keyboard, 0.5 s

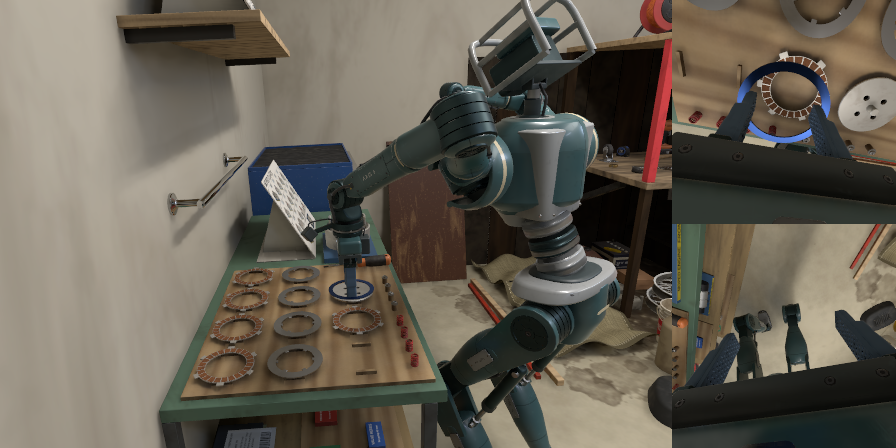R 368 249 1454, 0 100 0, 79 0 62, 110. L 11 421 868, 1 100 -1, -4 1 100, 61. Base. Camera 536, -1 30 95, 100 5 0

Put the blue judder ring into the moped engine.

L> a1 r30 w150 z4
